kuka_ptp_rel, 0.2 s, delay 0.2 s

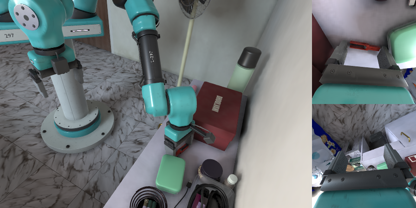R joints -23 57 103 -35 33 35, 612 0 215, 0 0 -100, -34 94 0, 94. L joints 8 84 50 -36 38 -146, 831 307 18, 17 5 -98, 28 -96 -1, 79. Camera 1103 31 521, -65 39 -65, 45 89 8

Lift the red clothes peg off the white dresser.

R: PTP_REL {A1 0.01, A2 0.04, A3 -0.06, A4 0.04, A5 0.03, A6 -0.04}
L: PTP_REL {A1 0.12, A2 0.68, A3 -0.79, A4 0.11, A5 0.05, A6 -0.23}
